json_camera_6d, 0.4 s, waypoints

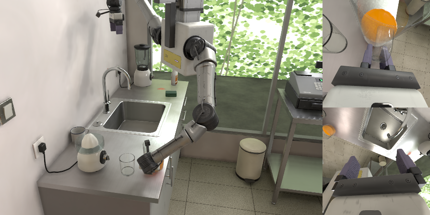R -269 -463 1659, -1 90 43, -45 -39 80, 94. L -49 289 1385, 7 26 96, 99 5 -9, 22. Base. Camera 1849, 1 -90 -43
{"right": {"position": [-0.269, -0.463, 1.659], "rotation": [-0.892, 0.187, -0.413, -0.453, -0.391, 0.801], "gripper": 0.094}, "left": {"position": [-0.049, 0.289, 1.385], "rotation": [0.073, -0.965, 0.252, 0.995, 0.052, -0.087], "gripper": 0.022}, "base": [0.000, 0.000, 0.000]}

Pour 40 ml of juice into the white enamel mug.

{"right": {"position": [-0.269, -0.463, 1.658], "rotation": [-0.892, 0.187, -0.413, -0.453, -0.391, 0.801], "gripper": 0.094}, "left": {"position": [-0.053, 0.272, 1.385], "rotation": [0.004, -0.969, 0.249, 1.000, 0.007, 0.012], "gripper": 0.000}, "base": [0.000, 0.000, 0.000]}
